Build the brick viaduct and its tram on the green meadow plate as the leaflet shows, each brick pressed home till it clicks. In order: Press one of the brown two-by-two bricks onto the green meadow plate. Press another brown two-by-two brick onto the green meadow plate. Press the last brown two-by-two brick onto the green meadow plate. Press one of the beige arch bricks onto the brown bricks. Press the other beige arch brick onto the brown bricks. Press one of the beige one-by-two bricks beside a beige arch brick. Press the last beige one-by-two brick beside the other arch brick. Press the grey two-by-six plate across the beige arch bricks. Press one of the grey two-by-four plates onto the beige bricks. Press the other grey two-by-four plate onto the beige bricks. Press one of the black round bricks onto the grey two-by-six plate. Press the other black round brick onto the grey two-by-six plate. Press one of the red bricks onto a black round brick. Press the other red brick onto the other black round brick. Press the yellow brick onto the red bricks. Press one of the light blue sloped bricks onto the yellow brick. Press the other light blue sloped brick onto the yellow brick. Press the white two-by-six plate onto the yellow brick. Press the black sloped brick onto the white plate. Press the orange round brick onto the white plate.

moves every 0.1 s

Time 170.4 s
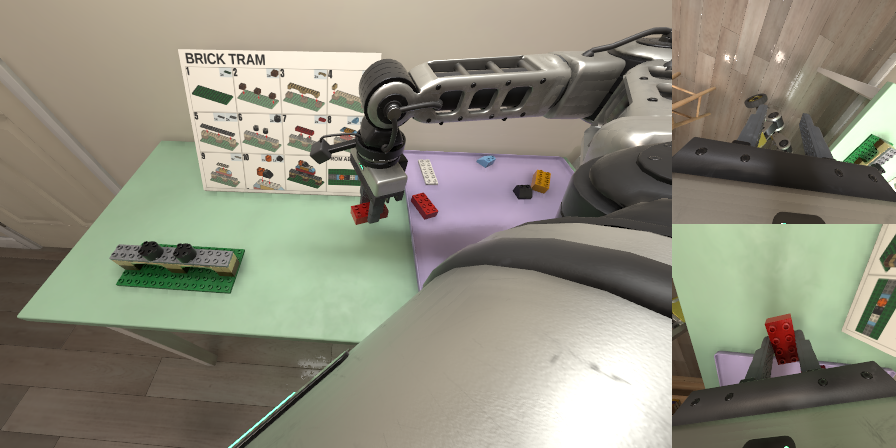C553 R513593326501600500473500596030e587536326 L383577220500600500486500599046e400524149 E463553

R445495489500507501500
R445497489500507500500
R445497489500507500500
R446497489500507501500
R446497489500506501500
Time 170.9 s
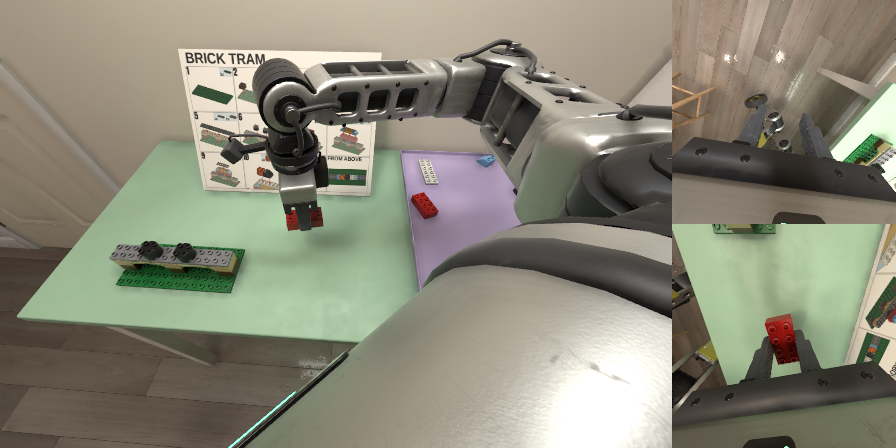C553 R483591320500600500486500599030e555543340 L383577220500600500486500599046e400524149 E463553

R445497489500506501500
R445497489501507500500
R445497490501507500500
R445497490500506501500
R445497489500506501500
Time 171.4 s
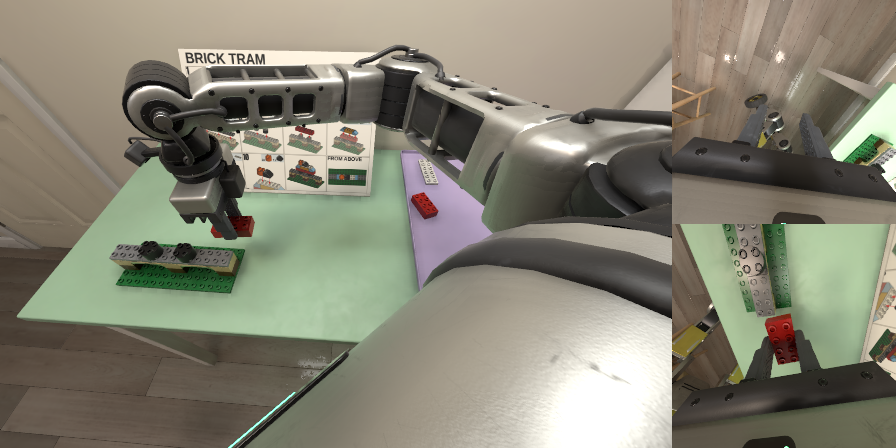C553 R453590314501600500498500600030e523544338 L383577220500600500486500599046e400524149 E463553

R447498489500507501500
R449500491500506501500
R459504493501505501500
R473510495501503501500
R486511498500502501500
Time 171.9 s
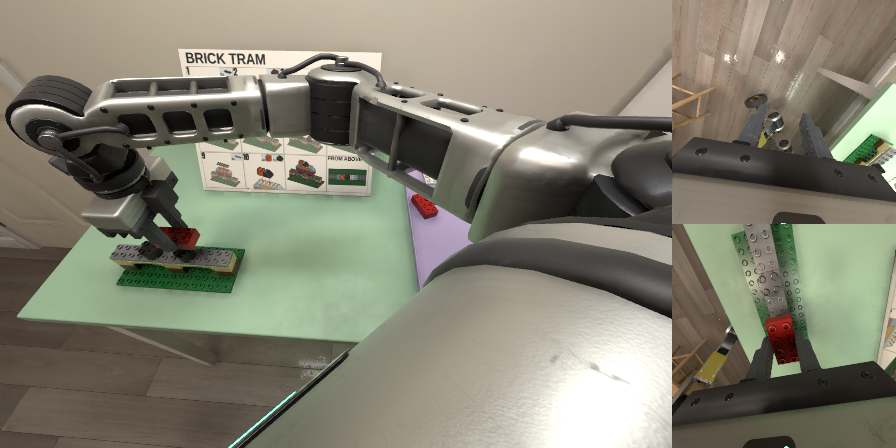C553 R431592310501600500507500600030e501543328 L383577220500600500486500599046e400524149 E463553

R495508500
R499505501
hold
hold
hold
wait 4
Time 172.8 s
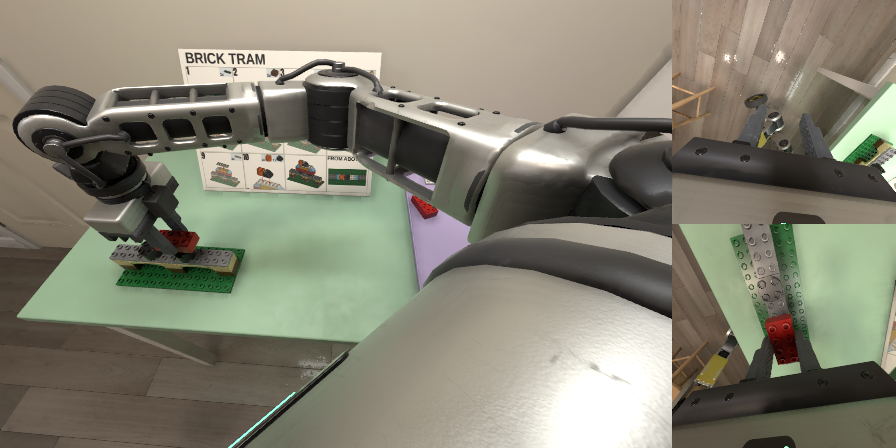C553 R431594310500600500508500600030e500544327 L383577220500600500486500599046e400524149 E463553

R500504498
R500507497500499500500
R500507498
R500504499
R500503500
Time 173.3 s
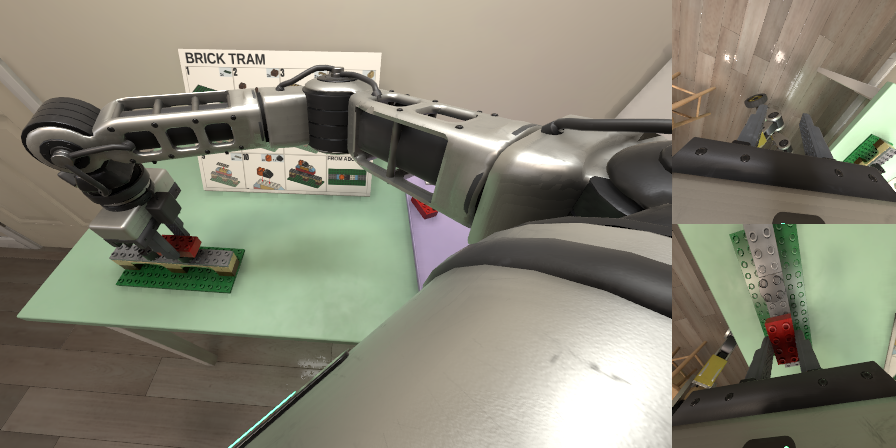C553 R431596309500600500507500600030e500545327 L383577220500600500486500599046e400524149 E463553

R500504500
R500505500
R500506500
R500509500
R500511500
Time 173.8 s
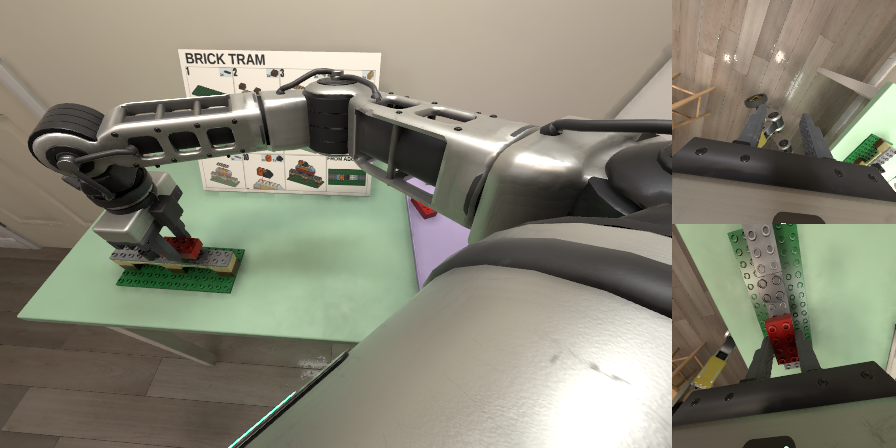C553 R431598310500600500507500600030e500546327 L383577220500600500486500599046e399524149 E463553

hold
hold
R500505500
R500501500
R500500500
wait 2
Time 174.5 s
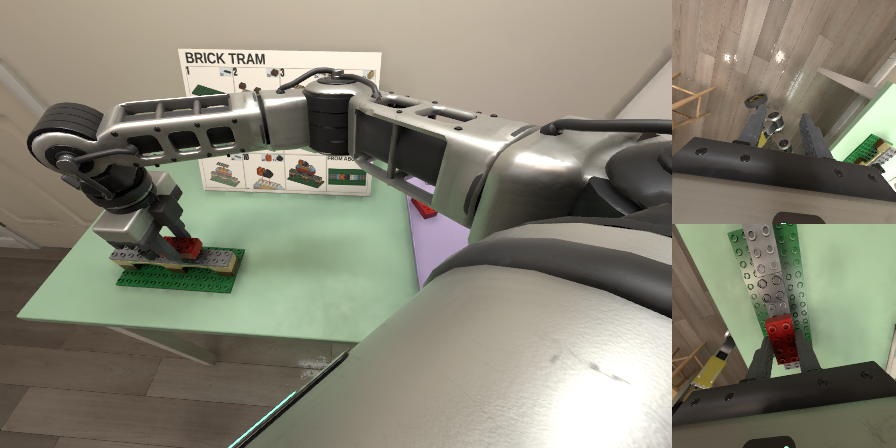C553 R431598309500600500507500600030e501546327 L383577220500600500486500599046e400524149 E463553

R500500500500500500516
hold
hold
hold
R501492500500501500500
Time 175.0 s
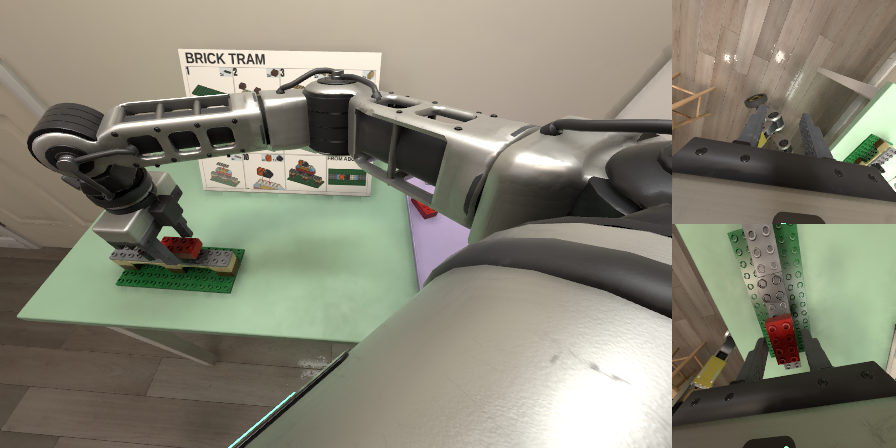C553 R431597309500600500507500600046e501546327 L383577220500600500486500599046e400524149 E463553

R503477501500502500500
R515473505500505500500
R535483512500510500500
R549494517500514500500
R554502518499515500500
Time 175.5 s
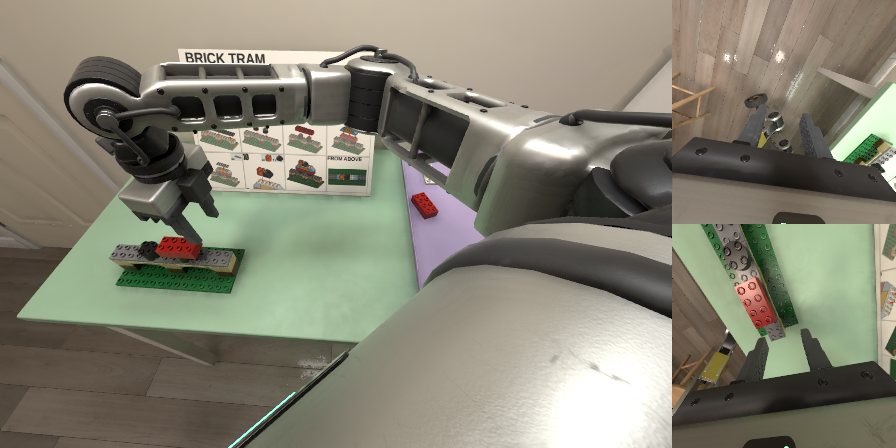C553 R447589315499600500524500597046e513543334 L383577220500600500486500599046e400524149 E463553

R554505517499515500500
R553506517500514499500
R553507517500514499500
R553507517500515499500
R554507517499515500500
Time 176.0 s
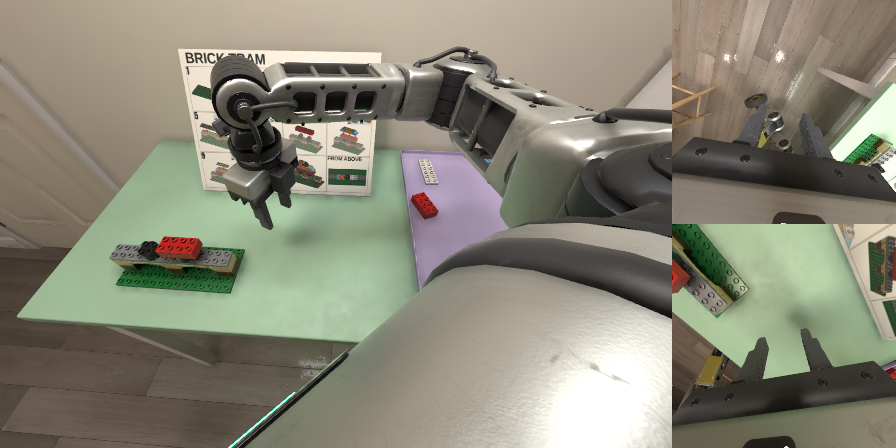C553 R476592324500600500549500587046e543545340 L383577220500600500486500599046e400524149 E463553

R553508518499514500500
R553509518500514499500
R553508517500515499500
R553508517500515499500
R553509517500514500500
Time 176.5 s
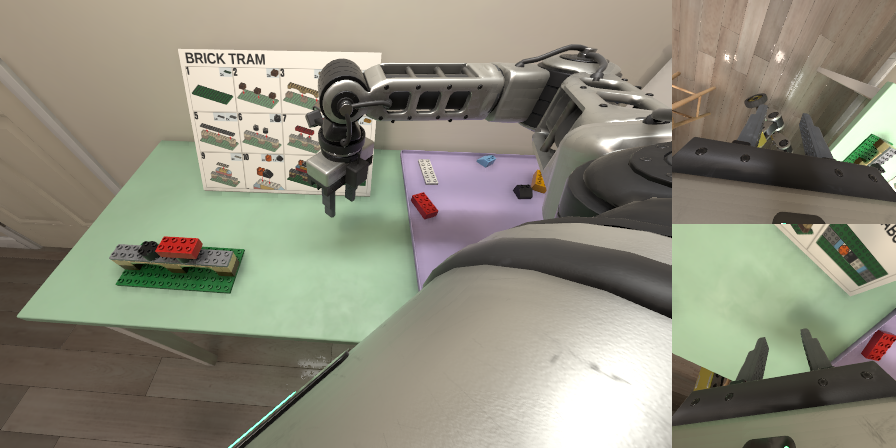C553 R505596333500600500571500570046e574542333 L383577220500600500486500599046e400524149 E463553

R552510518500514500500
R552509518500514500500
R552509517500514499500
R553510517500514499500
R552510517500514500500
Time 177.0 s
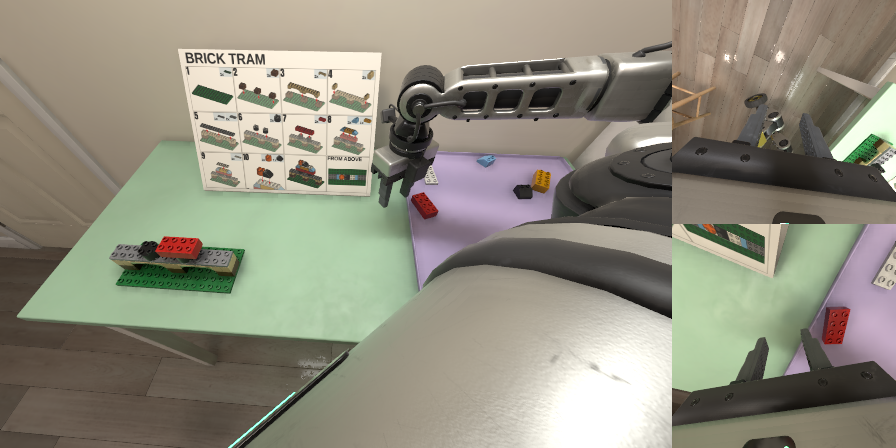C553 R534602343500600500587500549046e597533317 L383577220500600500486500599046e400524149 E463553

R550510516500514500500
R544509514500512500500
R534507512500510500500
R522504508500506500500
hold
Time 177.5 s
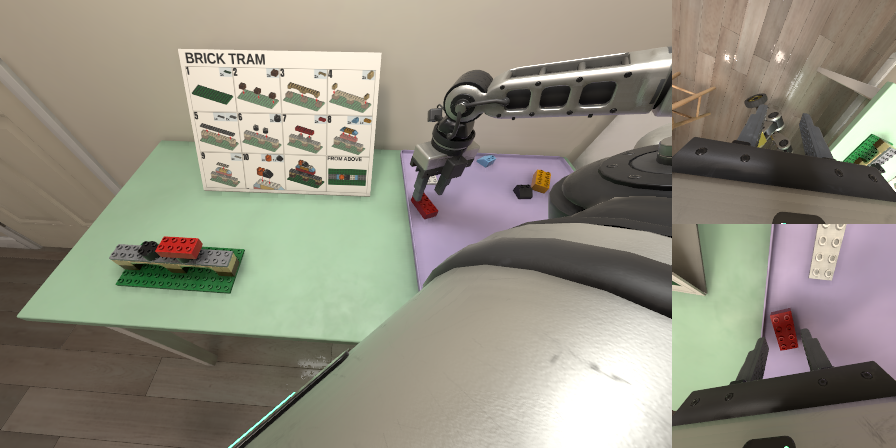C553 R552605349499600500594501533046e605525307 L383577220500600500486500599046e400524149 E463553

R502500500
hold
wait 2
R500502500500500500495
R500504499
R500507499
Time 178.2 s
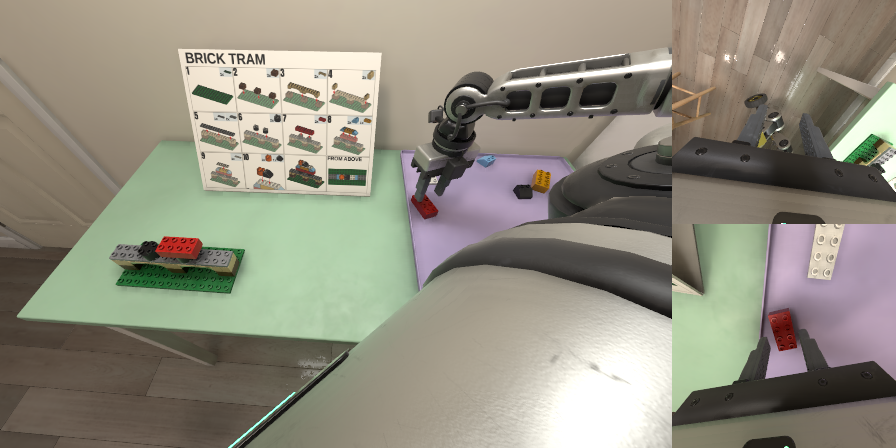C553 R552606349500600500594500533041e605525307 L383577220500600500486500599046e400524149 E463553

R499509499
R500513500
R500516500
R500514500
R500509500
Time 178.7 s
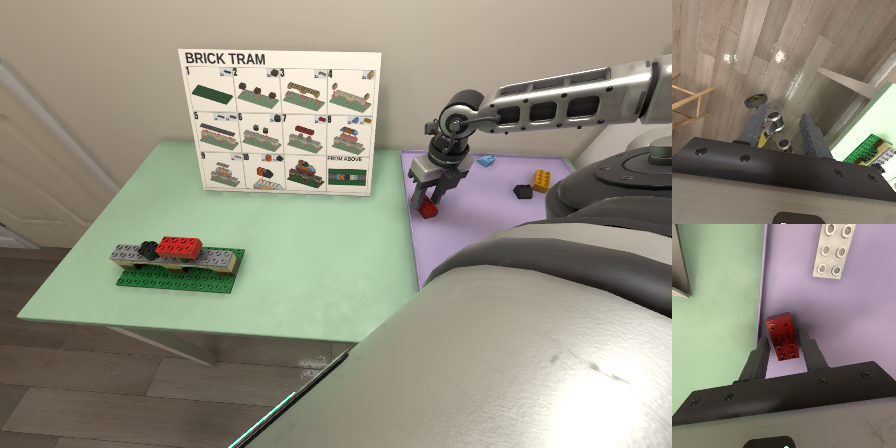C553 R552613348500600500594500533041e604526309 L383577220500600500486500599046e400524149 E463553

R500505500
hold
hold
hold
R500500500500500500460
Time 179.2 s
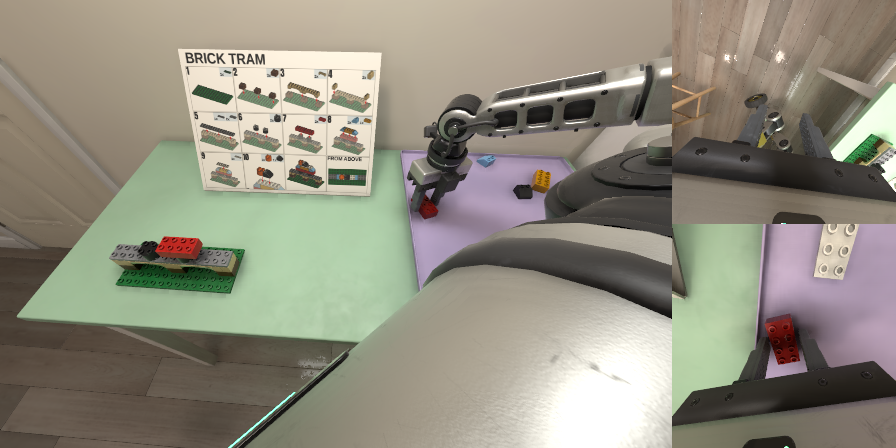C553 R552614348500600500594500533039e604527309 L383577220500600500486500599046e400524149 E463553

hold
hold
hold
R499491499500499500500
R499476499
R489468497500496500500
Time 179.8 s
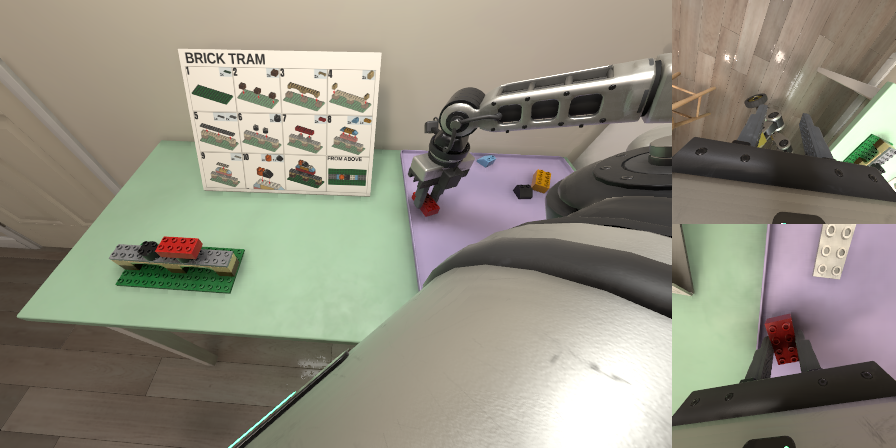C553 R552609348500600500594500534030e604525308 L383577220500600500486500599046e400524149 E463553

R471471492500492500500
R456479488500489499500
R450486487500488499500
R448491486500487500500
R448492485500487500500e468520532
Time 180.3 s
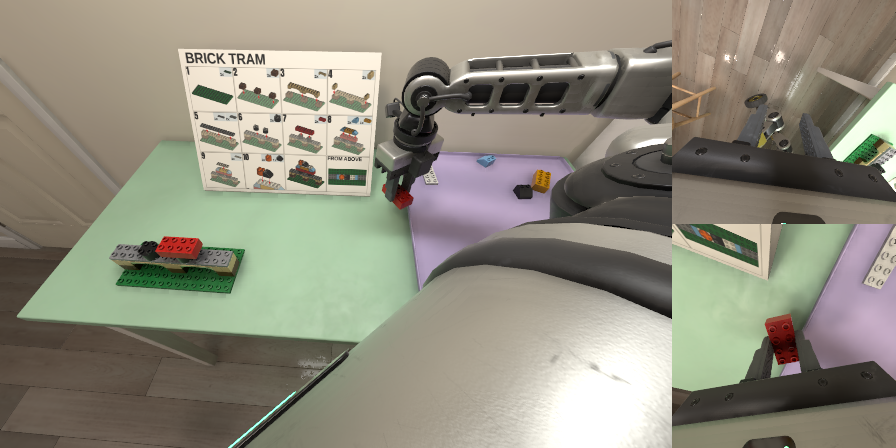C553 R529599342500600500586500552030e597533318 L383577220500600500486500599046e400524149 E463553

R448491485500488500500e462516532
R448491486500488500500
R448492486499488501500
R448492486500488501500
R448492485500488500500
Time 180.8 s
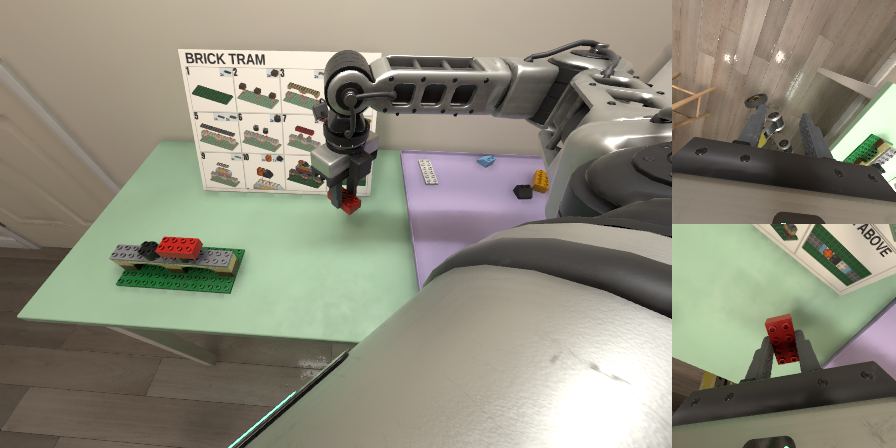C553 R501594334500600500571500570030e573542334 L383577220500600500486500599046e400524149 E463553

R448493485500487500500
R448493485500487501500
R448493485500488501500
R448494486500488500500
R447494486500488500500
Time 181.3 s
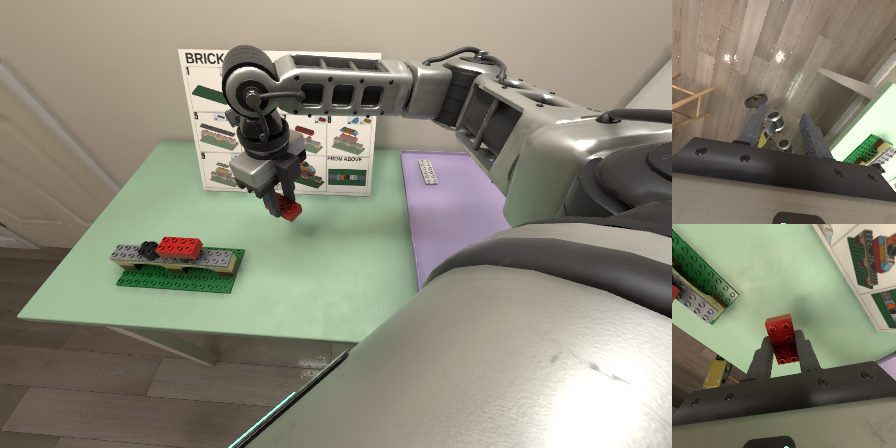C553 R472590327500600500553500585030e542545340 L383577220500600500486500599046e400524149 E463553

R448494485500488501500
R448494485500488501500
R448495486500487501500
R447496486501487501500
R447496486501488501500
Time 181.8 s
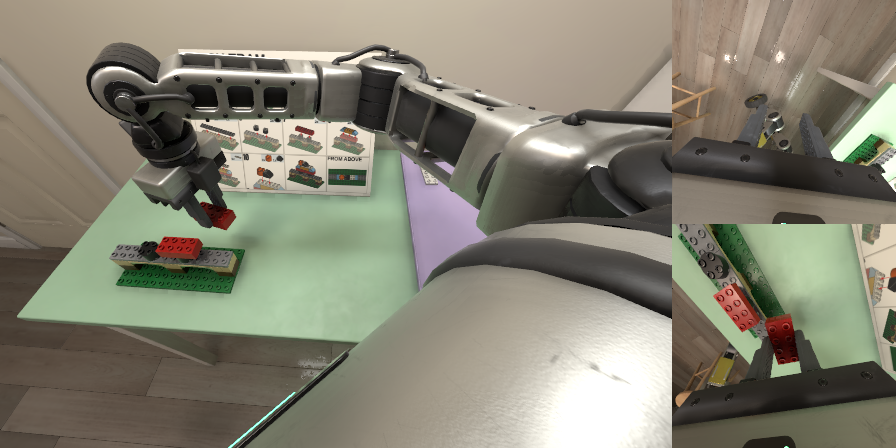C553 R444587319500600500531500595030e513543335 L383577220500600500486500599046e400524149 E463553

R447495486500488501500
R449496486500488501500
R452498487500489501500
R461503490500491501500
R474508494501493501500
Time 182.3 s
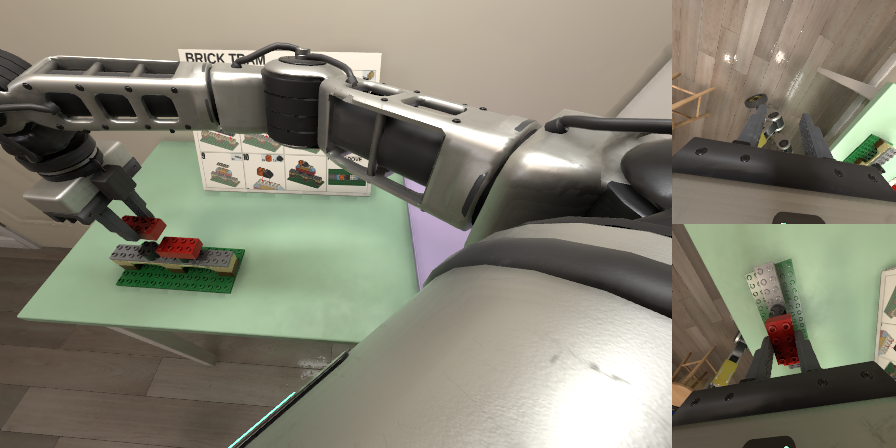C553 R418586311500600499511501599030e489538319 L383577220500600500486500599046e400524149 E463553

R487510497501496501500
R495509500
R499505501
hold
hold
hold
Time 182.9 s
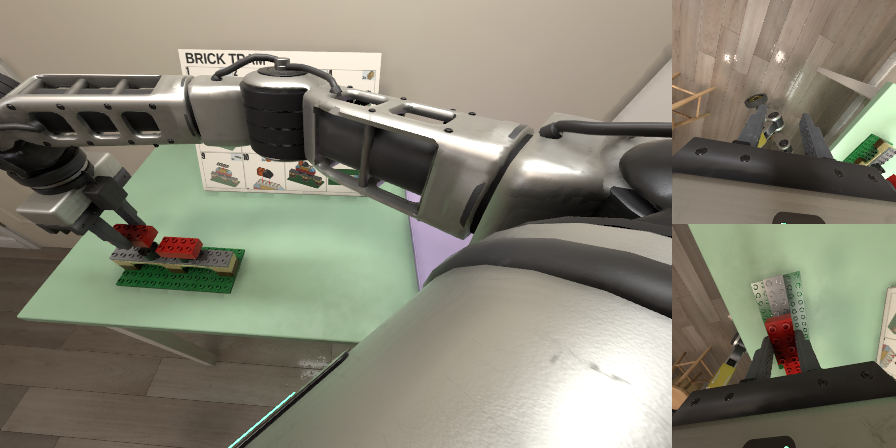C553 R414590311500600500508500600030e486539316 L383577220500600500486500599046e400524149 E463553

hold
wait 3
R500504500
R500508500
R500511500
R500513500
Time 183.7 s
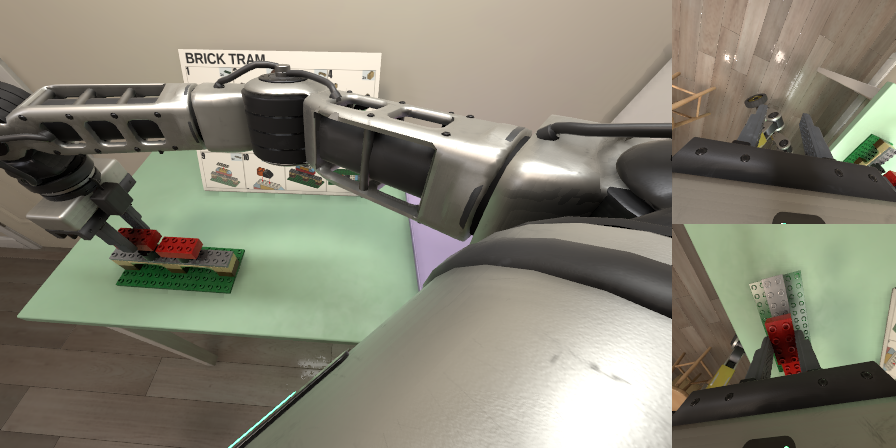C553 R414593311500600500508500600030e486540316 L383577220500600500486500599046e400524149 E463553

R501512500
R501510500
R501506500
R501504500
R500505500
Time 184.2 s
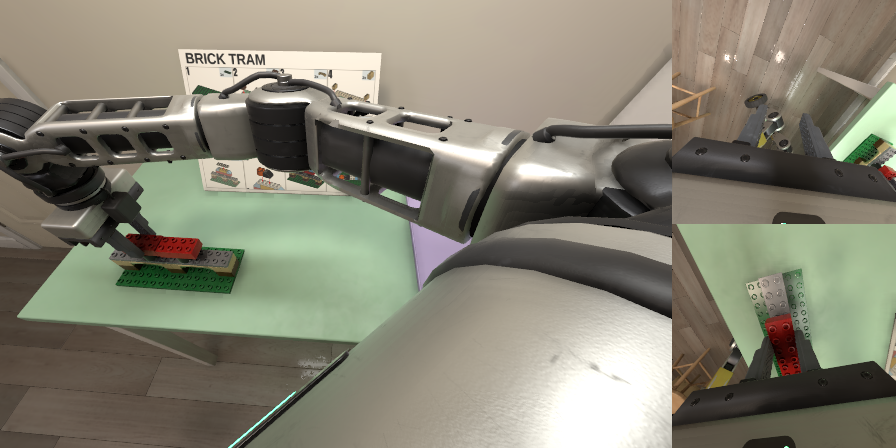C553 R415597311499600500508500600030e487542316 L383577220500600500486500599046e400524149 E463553

R500507500
R500510500
R500512500
hold
hold
R500506500
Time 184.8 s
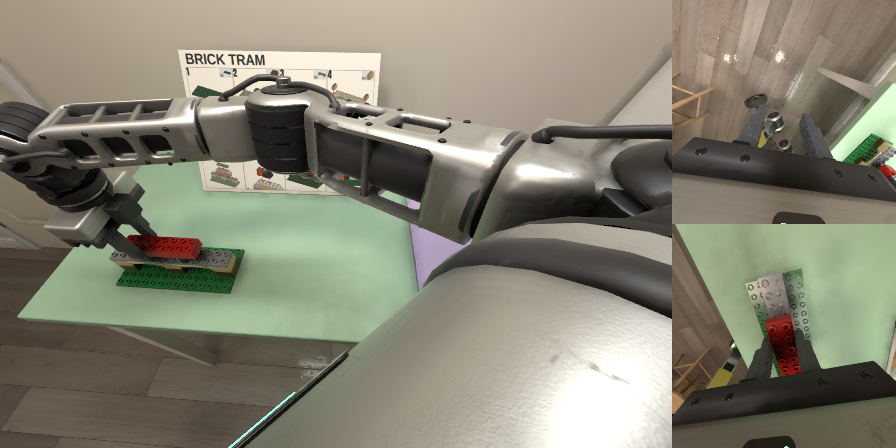C553 R414598311499600500508500600030e486543315 L383577220500600500486500599046e399524149 E463553

R500502500
R500501500
hold
hold
R500501500500500500516
hold
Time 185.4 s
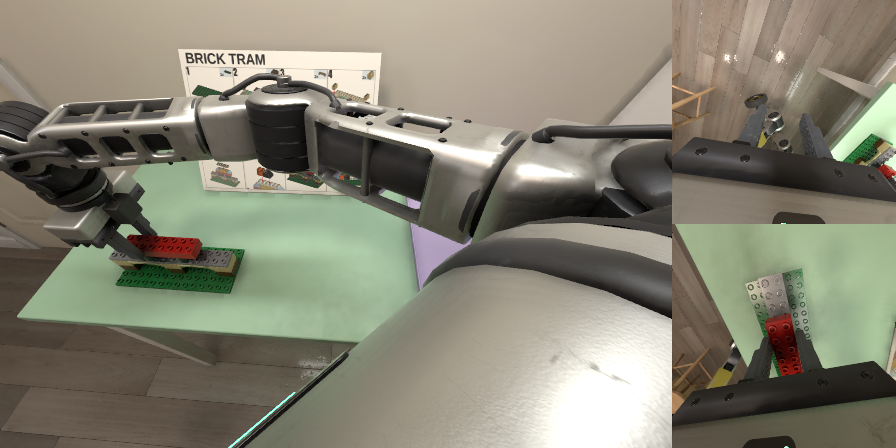C553 R415598311500600500508500600047e487543315 L383577220500600500486500599046e400524149 E463553

hold
hold
R501491500500501500500
R503477501500502500500
R516472504500505499500
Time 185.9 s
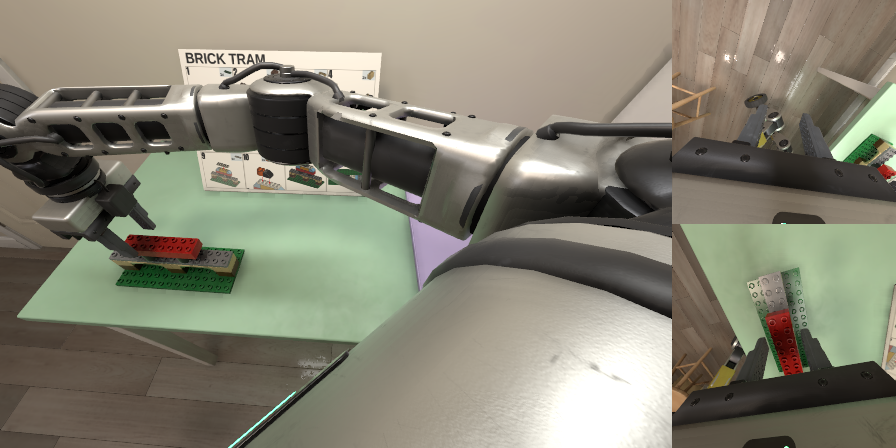C553 R416592311499600500510500599046e487541317 L383577220500600500486500599046e400524149 E463553

R535481510500510499500
R548492514500514500500
R553499515499515500500
R555503514499514500500
R555504515500514499500
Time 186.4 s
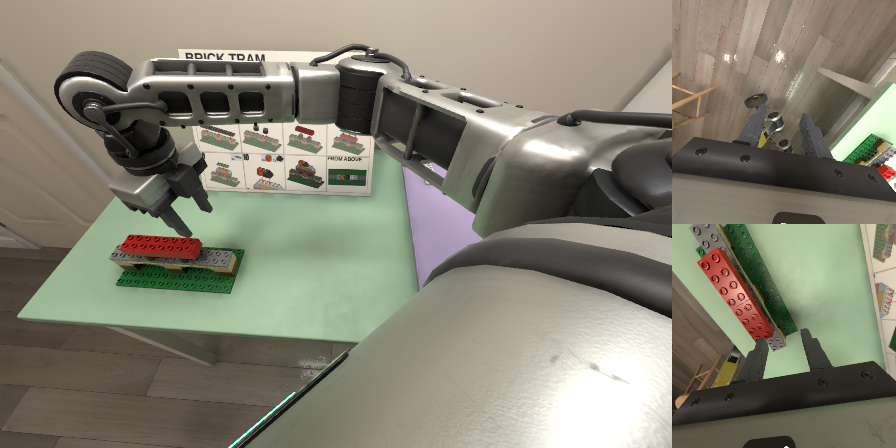C553 R442589318499600500534500594046e510542333 L383577220500600500486500599046e400524149 E463553

R555504515500515499500
R554504514499515499500
R554504514499515499500
R555504515499515499500
R555503515500515500500
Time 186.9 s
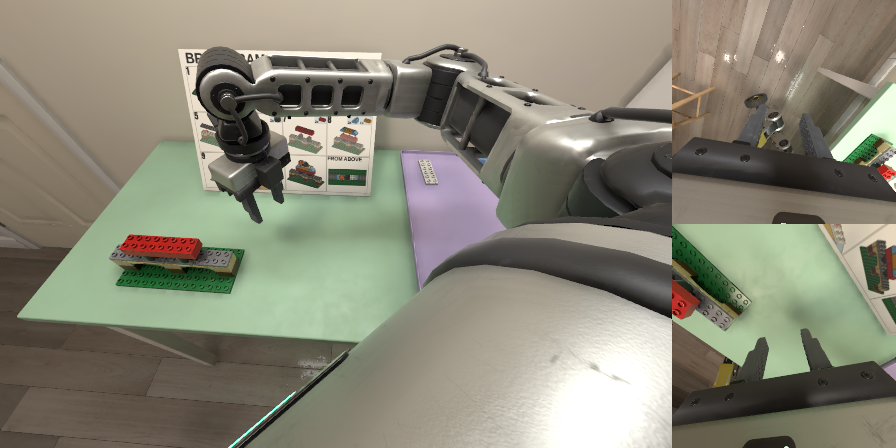C553 R472590326500600500559500581046e539545340 L383577220500600500486500599046e400524149 E463553

R554503515500514500500
R554504515500514499500
R554504514499515499500
R554504514499515500500
R554504515500514500500
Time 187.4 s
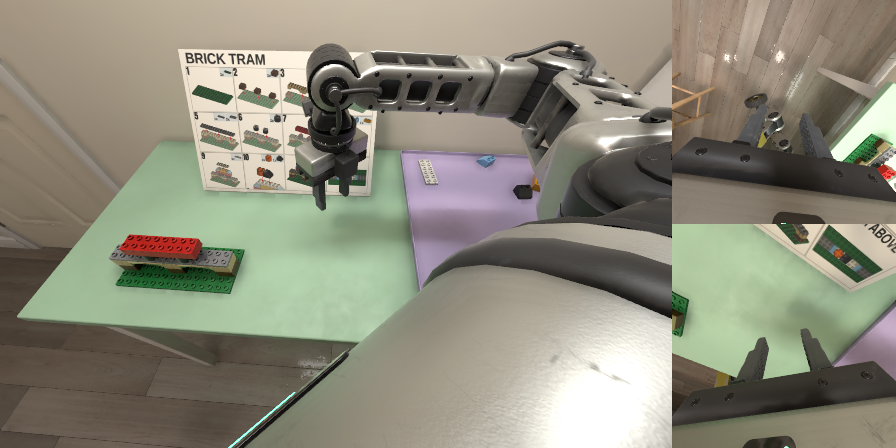C553 R501592334499600500579501561046e571542335 L383577220500600500486500599046e400524149 E463553

R554504515500514499500
R553504515500514499500
R553504514500514500500
R554504514500515500500
R554504515500515499500
